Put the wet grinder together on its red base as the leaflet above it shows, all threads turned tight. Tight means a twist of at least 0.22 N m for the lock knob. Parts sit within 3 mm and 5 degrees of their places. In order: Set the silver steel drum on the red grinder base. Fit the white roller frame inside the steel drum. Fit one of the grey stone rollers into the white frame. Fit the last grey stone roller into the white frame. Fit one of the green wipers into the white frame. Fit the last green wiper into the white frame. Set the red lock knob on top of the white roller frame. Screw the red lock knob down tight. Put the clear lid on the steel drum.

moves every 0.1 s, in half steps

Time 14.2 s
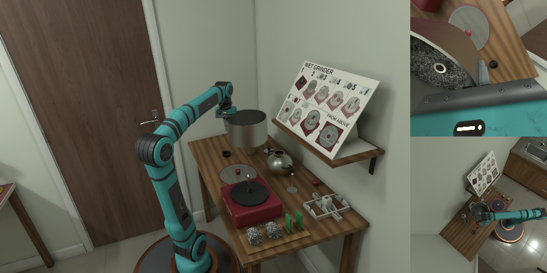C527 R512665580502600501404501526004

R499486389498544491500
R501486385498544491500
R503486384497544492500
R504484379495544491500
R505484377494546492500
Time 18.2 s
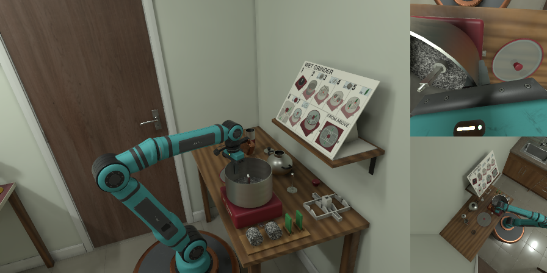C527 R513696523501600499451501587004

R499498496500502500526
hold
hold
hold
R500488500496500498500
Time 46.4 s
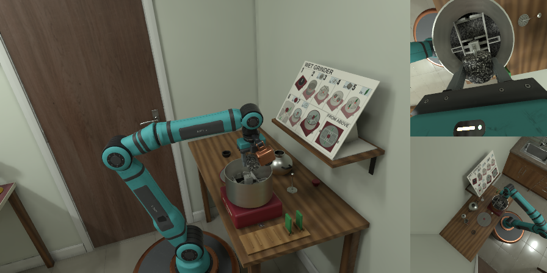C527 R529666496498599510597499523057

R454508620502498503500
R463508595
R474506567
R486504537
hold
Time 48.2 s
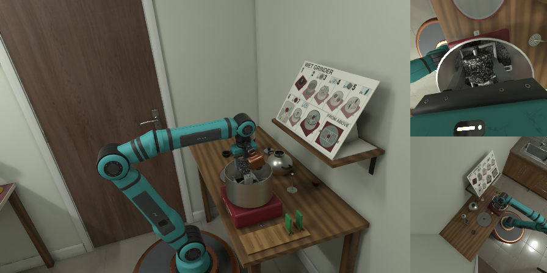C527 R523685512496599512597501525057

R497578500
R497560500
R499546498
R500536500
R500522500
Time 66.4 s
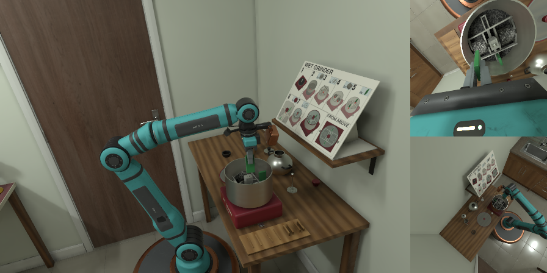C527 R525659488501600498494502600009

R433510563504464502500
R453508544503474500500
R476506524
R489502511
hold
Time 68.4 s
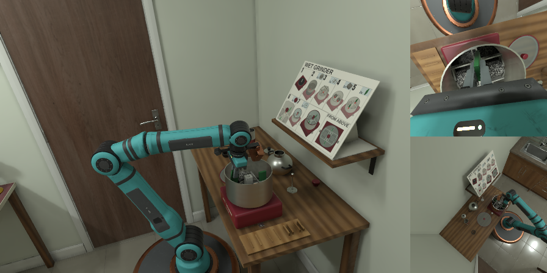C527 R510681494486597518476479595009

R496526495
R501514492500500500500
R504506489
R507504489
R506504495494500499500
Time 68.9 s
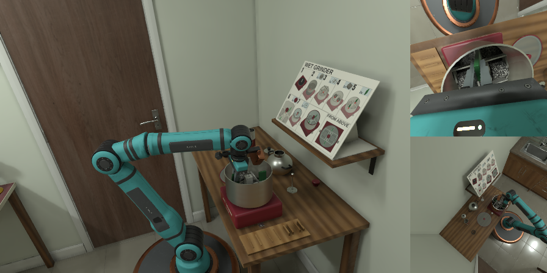C527 R511684492486597518476479595009

R505504503486500496500
R499506511480500488500
R493508513477500480500
R487514513479502476500
R487516510484502477500
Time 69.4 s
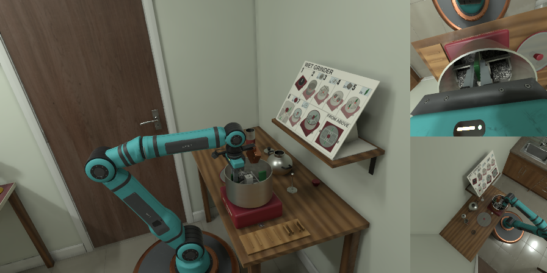C527 R510686494496600503475496597009

R491512505490500485500
hold
R498500501
hold
hold
hold
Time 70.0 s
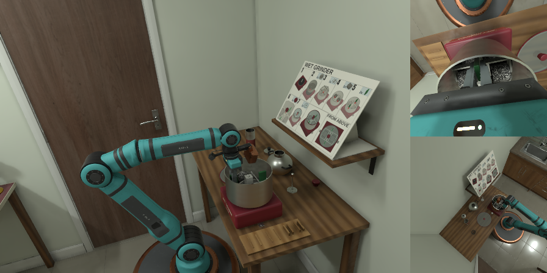C527 R509688495501600500474500597009

hold
R500500500
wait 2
R500516503
R498530504500502500500
R498536504
R498528501
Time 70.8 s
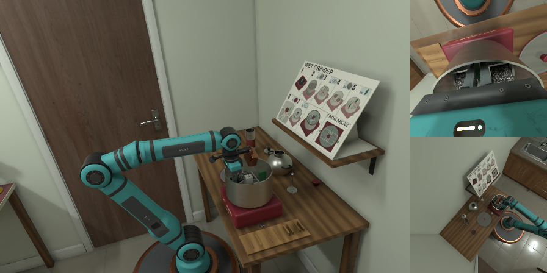C527 R509692495501600500475500597009

R500518500
hold
hold
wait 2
R500502500500500500515
hold
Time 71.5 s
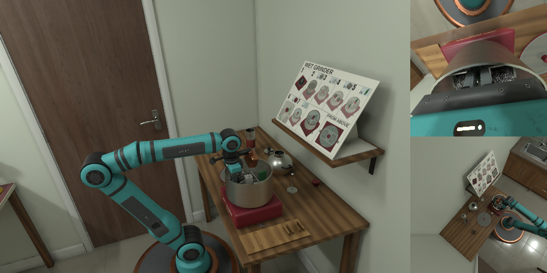C527 R509694495501600500475500597009

hold
hold
R502486503
R511462504
R521430507
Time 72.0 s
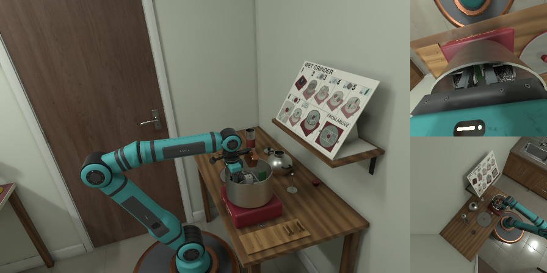C527 R510692495501600501475500597024

R529400508
R542386521502492499500
R557390540503478495500
R576416565504460489500
R592452588506442485500
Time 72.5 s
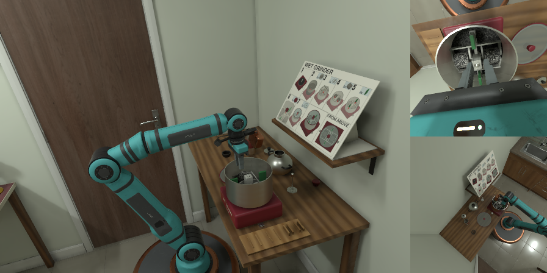C527 R520671501504600502466499594024

R603484602507430479530
R607508607505424478500
R606526602503422475500
R603542595502422473500
R600558582499422473500
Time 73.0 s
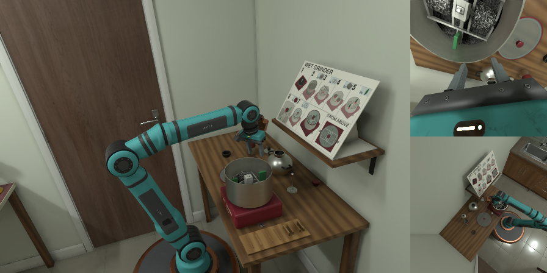C527 R542672522516598510423506563054

R594570568496422470500
R595580555495426468500
R600586546495430468500
R610588536499444470500
R622582526506464472500
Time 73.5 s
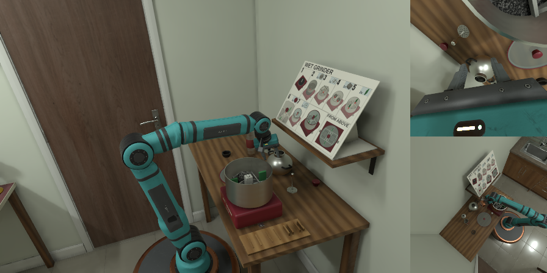C527 R563688534529594519405526515054

R624580515519492475500
R619580503534520481500
R610580495545540490500
R603576488554552501500
R606564486556556510500
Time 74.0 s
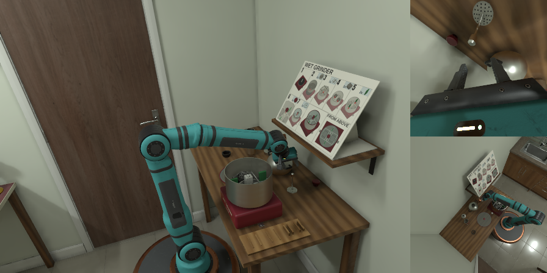C527 R588705535542584535411531533054

R613554482554554521500
R616546480547544524500
R610546475536530523500
R586542473522516515500
R555538477512506509500
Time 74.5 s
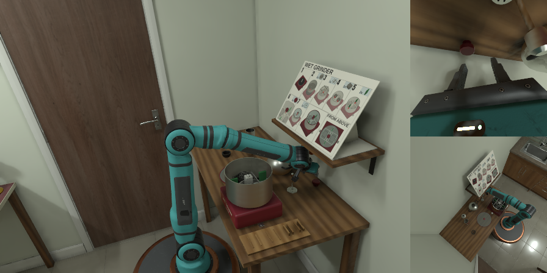C527 R612717531542577548423502564054

R529526485505500503500
hold
hold
R499500498
hold
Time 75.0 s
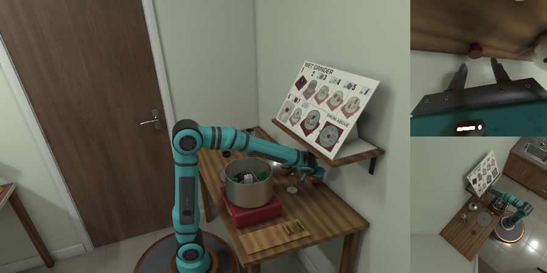C527 R616720529541576550423500564054

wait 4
R497496500
hold
hold
R498500501500486500500
R501504502499470498500
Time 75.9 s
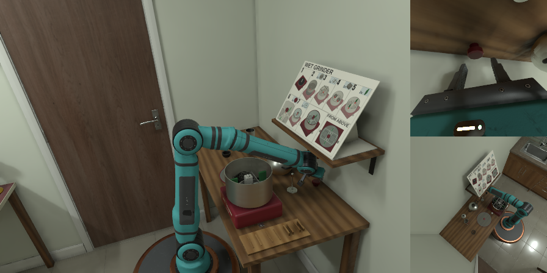C527 R616720529539577551421500561054

R502510503500456500500
R504510502500450500500
R501512504500448500500
R502514503500450500500
R502526506500460500500
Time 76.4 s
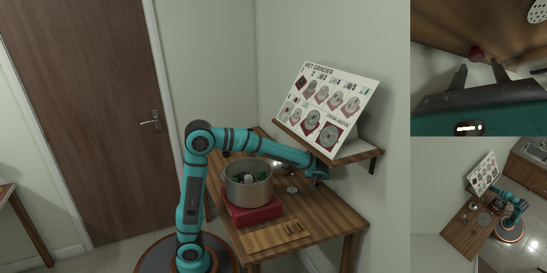C527 R617724530519577561404500529054

R502538509500474500500
R500542510
R499534508
R498518504
R498508501501500502460
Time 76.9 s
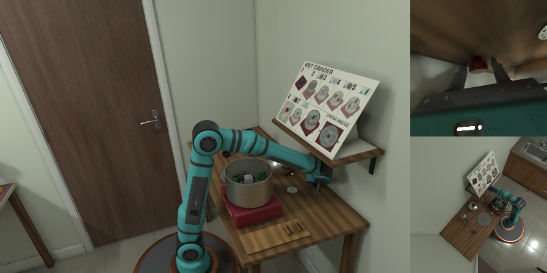C527 R617731532514577563402500521053

R499500498500500500460
R499498498500500500460
R499498498500500500490
R497498500500500500490
R499498498500500500490
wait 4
R489474493502498499500
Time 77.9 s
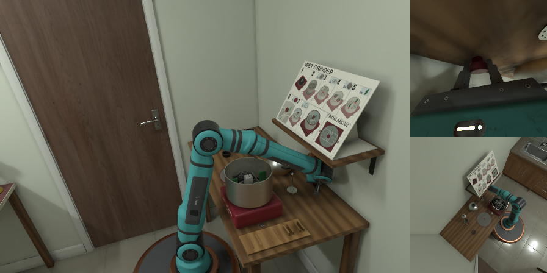C527 R617731532513577563402500521037

R478452485503496495500
R450428463505492491500
R424424443506488485500
R404422423508484484500
R394426418508480481500
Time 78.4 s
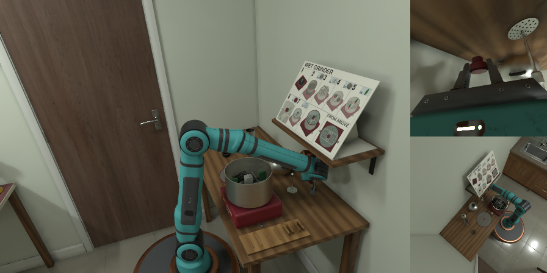C527 R606719523515573566401507515037

R390426419506480482500
R388426423505480483500
R390414429504480486500
R397402436501480489500
R405390445498478494500
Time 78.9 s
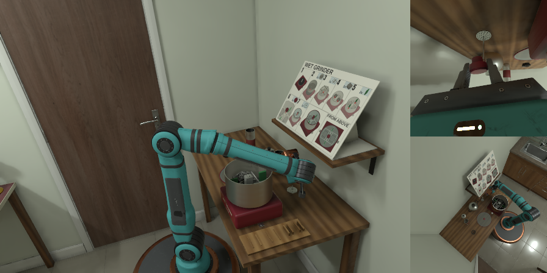C527 R583702507514568572402518501037

R413380454496478498500
R416372464492478503500
R415370473492480506500
R399384485489480511500
R381406494490480516500
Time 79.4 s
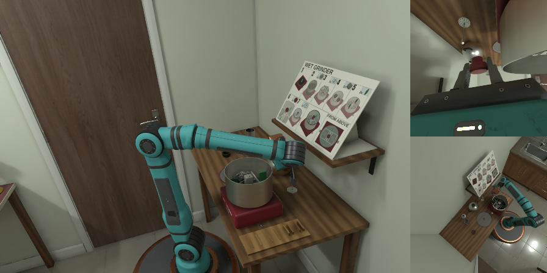C527 R565676500502572569403517486037

R360440503489480519500
R349470509489478519500
R351494511490480516500
R363506511491480515500
R394510507494486512500
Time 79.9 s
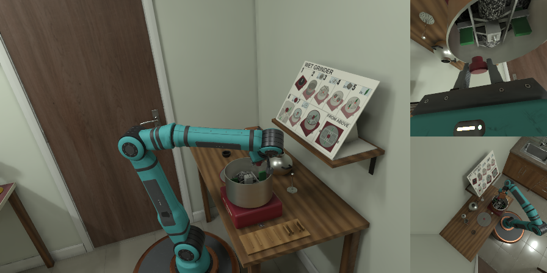C527 R535669501485576563404505471037

R427508504495490509500
R461504502497494505500
hold
hold
hold
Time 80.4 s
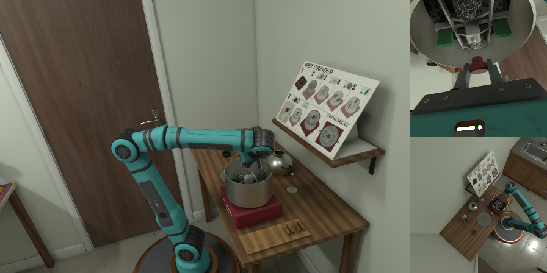C527 R525671502478577560406500466037

hold
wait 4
R497516500
R497534500
R497544500
R497542500
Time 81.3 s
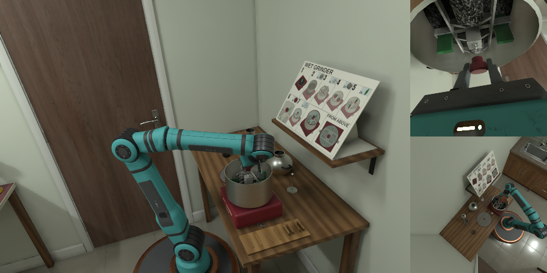C527 R525676502478577560406500466037

R497532500
R497526500
R500516500
R500510500
R500502503
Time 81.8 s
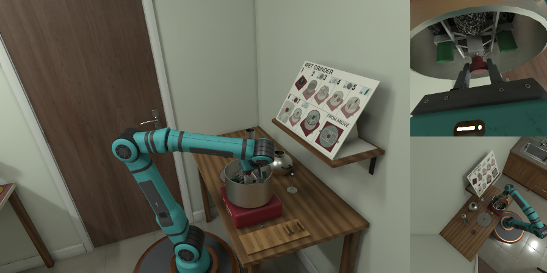C527 R526681502478577560406500466037

hold
R497500502
R496500501
R494500499
hold
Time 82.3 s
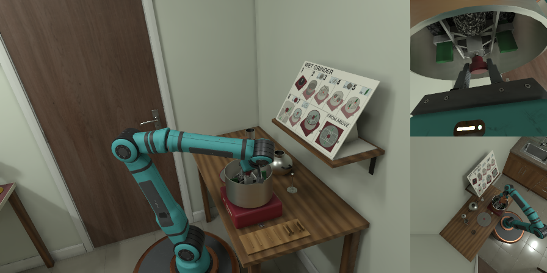C527 R525681502478577560406500466037

R496500498
R498500497
hold
R500500497
hold
R502500499
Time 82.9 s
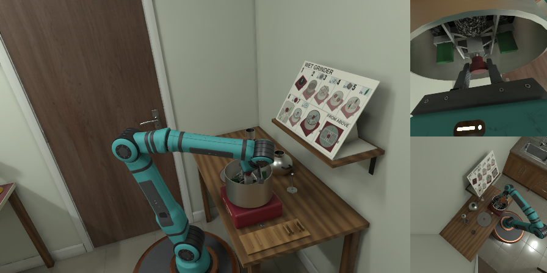C527 R525681502478577560406500466037

R499500498
R497504500
R497506500
R497508500
R497506500
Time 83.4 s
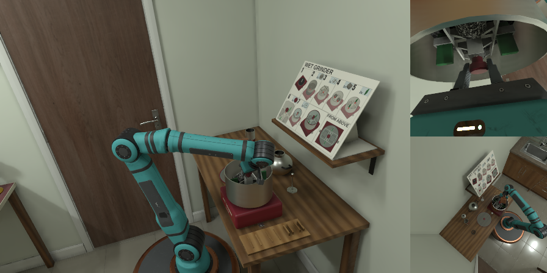C527 R525683502478577560406500466037

hold
hold
R497500500500500500510
hold
hold
hold
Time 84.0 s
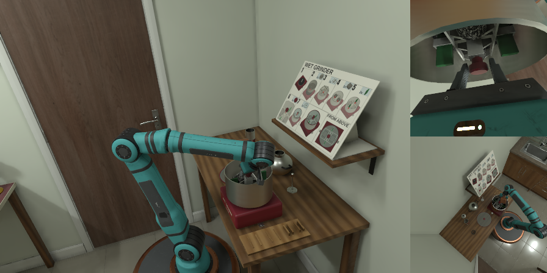C527 R525683502478577560406500466047

R499498498492492496500
R498498497480478490500
R498500494466466483500
R498500494460460478500
R498498494460460475500
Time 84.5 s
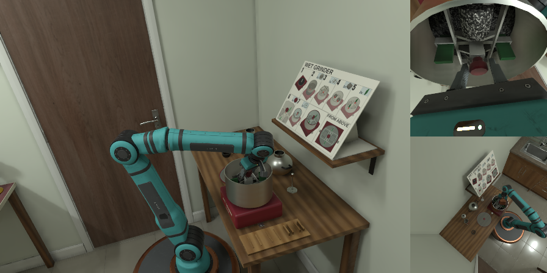C527 R525683501476588540414500449047

R499496493462458474500
R501496494462458471500
R502496493464458470500
R501498494466458466500
R501496494470458465500
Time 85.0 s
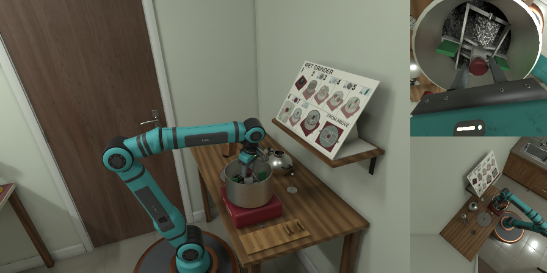C527 R526683500490599509434500425047

R502496496477466470500
R502496499487480480500
R500498500494492492487
hold
hold
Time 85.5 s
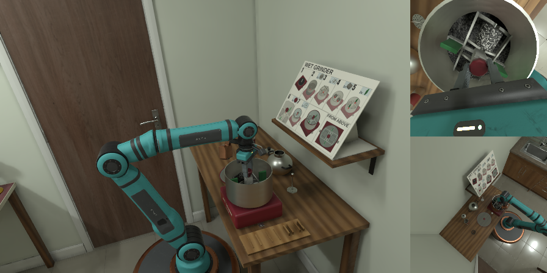C527 R526683499500600500444500417037

hold
R497500500500524500500
R497500500500568500500
R497500500500610500500
R497500500500632500500
R497500500500638500500
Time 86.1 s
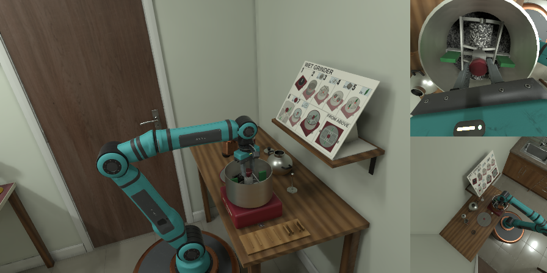C527 R526683499500600500411500455037

R497500500500640500500
R497500500500640500500
R497500500500640500500
R497500500500640500500
R497500500500640500500
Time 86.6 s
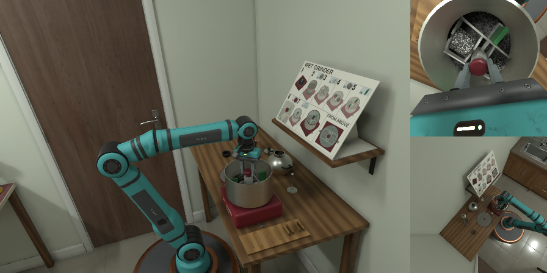C527 R526683499500600500415500553037

R497500500500640500500
R497500500500640500500
R497500500500640500500
R497500500500640500500
R497500500500640500500
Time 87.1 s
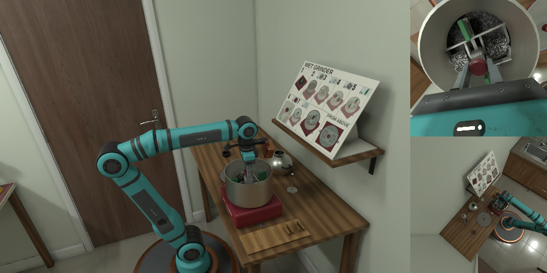C527 R526683499500600500503500600037

R497500500500640500500
R497500500500640500500
R497500500500640500500
R497500500500638500500
R497500500500638500500
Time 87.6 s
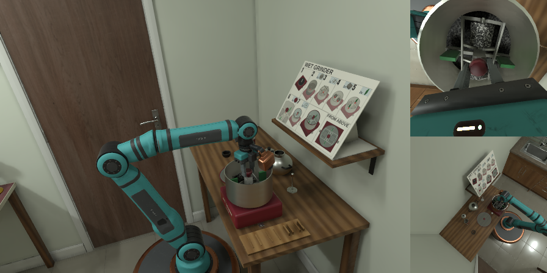C527 R526683499500600500587500549037

R497500500500638500500
R497500500500640500500
R497500500500638500500
R497500500500638500500
R497500500500638500500
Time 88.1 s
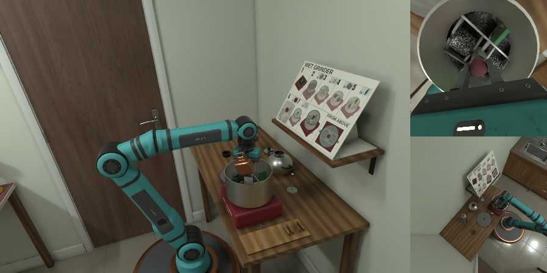C527 R526683499500600500587500451037

R497500500500622500500
R497500500500580500500
hold
R497500500500510500500
hold
